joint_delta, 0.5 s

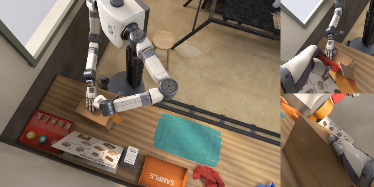R joints 13 -3 -51 78 29 -26 -22, 440 224 936, 23 41 -88, 44 76 47, 29, tips 51 105 74, 27 144 97, 4 154 102, -18 145 97, -40 123 85. L joints 84 83 -88 106 119 -74 -64, 414 363 1182, -7 7 -100, -12 99 8, 16, tips 13 -28 124, 18 -59 125, 4 -61 126, -12 -50 120, -27 -56 109. Torso joints 908. Base. Camera 511 734 2241, -28 -26 -92, -79 61 6

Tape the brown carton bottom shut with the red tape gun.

R502499498487497499497499t500499501i501499501m500498502r500500500l500500500 L499498503494518508488485t505459481i501519492m501512494r500502499l500500500 B500500500
